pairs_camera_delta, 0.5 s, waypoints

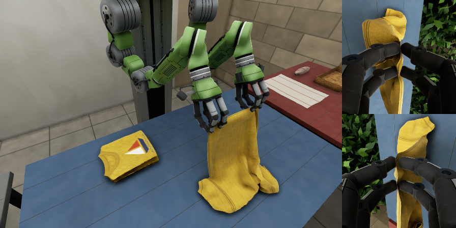R 132 39 479, 28 94 17, -42 -4 91, 0, tips 18 -10 145, 18 6 143, -18 7 144, -18 -9 144. L 299 -25 556, 28 95 17, 42 4 -91, 0, tips 18 9 144, 18 -6 143, -18 -8 144, -18 8 144. Base. Camera 612, 2 -74 -67

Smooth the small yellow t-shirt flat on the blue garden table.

R: position x=-19 y=+0 z=+68 rotation rx=+4.9 ry=-2.0 rz=+2.5 thumb thumb_x=+0 thumb_y=+25 thumb_z=-15 index index_x=+0 index_y=-32 index_z=-21 middle middle_x=+0 middle_y=-33 middle_z=-22 ring ring_x=+0 ring_y=+34 ring_z=-23 | L: position x=-18 y=+0 z=+67 rotation rx=+4.7 ry=-2.1 rz=+1.9 thumb thumb_x=+0 thumb_y=-24 thumb_z=-14 index index_x=+0 index_y=+33 index_z=-22 middle middle_x=+0 middle_y=+33 middle_z=-22 ring ring_x=+0 ring_y=-34 ring_z=-23 | base forward=+0 left=+0 turn_left=+0.0
